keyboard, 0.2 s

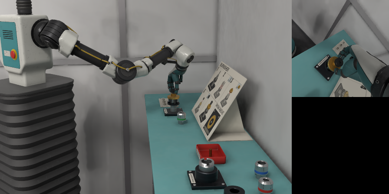R 136 453 1759, 0 100 0, -31 0 95, 39, tips 15 20 124, 24 74 125, 7 74 125, -10 41 66, -21 40 59. Base. Camera 578, 0 27 96, 100 2 0

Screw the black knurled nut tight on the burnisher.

> d1 w1 q12
